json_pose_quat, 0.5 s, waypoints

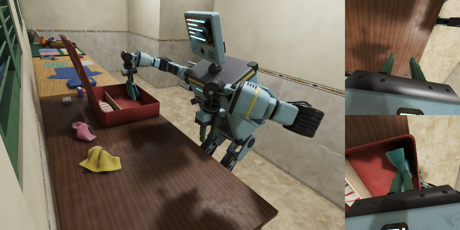R 351 -659 140, -18 -2 -98, -98 -1 18, 8. L 408 301 209, -2 1 -100, -100 2 2, 41. Base. Camera 921 802 654, -50 -74 -45, -85 53 6
{"right": {"position": [0.351, -0.659, 0.140], "rotation": [0.069, 0.709, -0.700, -0.056], "gripper": 0.008}, "left": {"position": [0.408, 0.301, 0.209], "rotation": [0.004, 0.701, -0.713, -0.009], "gripper": 0.041}, "base": [0.000, 0.000, 0.000]}

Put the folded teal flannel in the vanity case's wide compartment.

{"right": {"position": [0.439, -0.658, 0.072], "rotation": [0.092, 0.703, -0.699, -0.094], "gripper": 0.006}, "left": {"position": [0.409, 0.301, 0.209]}}
